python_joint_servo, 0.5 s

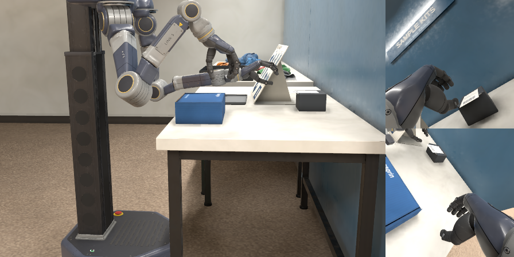R joints 57 47 -43 114 55 -103 -5, 450 -263 964, 0 0 -100, 90 43 0, 46, tips 15 16 124, 21 77 125, 4 78 125, -12 78 121, -27 81 109. L joints 20 13 -31 88 -85 -11 90, 648 155 917, 88 -1 -47, -47 2 -88, 30, tips 15 -23 125, 21 -68 126, 4 -68 125, -12 -68 122, -27 -90 109. Torso joints 527. Base. Camera 529 -1684 1090, -12 97 -21, 99 12 -1
right.servo_j([1.003, 0.824, -0.743, 1.985, 0.965, -1.801, -0.088])
right.gripper.move(0.046)
right.move_thumb(0.015, 0.016, 0.124)
right.move_index(0.021, 0.077, 0.125)
right.move_middle(0.004, 0.078, 0.125)
right.move_ring(-0.012, 0.078, 0.121)
right.move_little(-0.027, 0.081, 0.109)
left.servo_j([0.347, 0.225, -0.548, 1.530, -1.485, -0.186, 1.564])
left.gripper.move(0.030)
left.move_thumb(0.015, -0.023, 0.125)
left.move_index(0.021, -0.068, 0.126)
left.move_middle(0.004, -0.068, 0.125)
left.move_ring(-0.012, -0.068, 0.122)
left.move_little(-0.027, -0.090, 0.109)
torso.move(0.527)
base.move(0.000, 0.000, 0.000)

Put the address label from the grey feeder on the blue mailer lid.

right.gripper.move(0.047)
right.move_thumb(0.015, 0.017, 0.124)
right.move_ring(-0.012, 0.079, 0.121)
right.move_little(-0.027, 0.080, 0.109)
left.servo_j([0.353, 0.249, -0.585, 1.480, -1.786, -0.237, 1.892])
left.gripper.move(0.026)
left.move_thumb(0.015, -0.026, 0.124)
left.move_index(0.021, -0.067, 0.126)
left.move_middle(0.004, -0.067, 0.125)
left.move_ring(-0.012, -0.067, 0.122)
left.move_little(-0.027, -0.072, 0.110)
